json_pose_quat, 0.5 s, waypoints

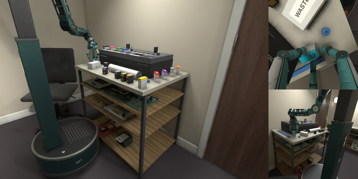R 388 186 848, 0 0 -100, -52 85 0, 43, tips 0 -29 153, 26 15 153, -26 15 153. Base. Camera -183 -1149 1107, 58 71 -38, 78 -63 2
{"arm": {"position": [0.388, 0.186, 0.848], "rotation": [0.001, 0.270, -0.963, 0.001], "gripper": 0.043, "thumb": [0.000, -0.029, 0.153], "index": [0.026, 0.015, 0.153], "middle": [-0.026, 0.015, 0.153]}, "base": [0.000, 0.000, 0.000]}

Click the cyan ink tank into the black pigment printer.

{"arm": {"position": [0.388, 0.186, 0.844], "rotation": [0.000, 0.269, -0.963, 0.000], "gripper": 0.033, "thumb": [0.000, -0.023, 0.153], "index": [0.021, 0.012, 0.153], "middle": [-0.021, 0.012, 0.153]}}
